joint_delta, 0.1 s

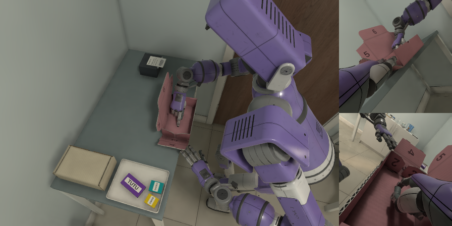R joints 43 37 -32 106 75 -73 -59, 390 -100 735, 0 9 -100, -1 100 9, 0, tips 33 78 95, 28 109 122, 5 40 64, -10 38 58. L joints -26 25 0 124 103 -22 -98, 239 135 713, 40 -32 -86, -66 55 -51, 29, tips 55 -104 74, 27 -143 97, 3 -151 104, -18 -145 98. Torso joints 390. Base. Camera 236 501 1670, 18 -53 -83, -95 -32 -1

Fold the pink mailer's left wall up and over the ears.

R503500488498467498512500t501501499i496477505m500500500r500500500 L514506490511500486502501t500500500i500500500m501496496r500500500 B500500500
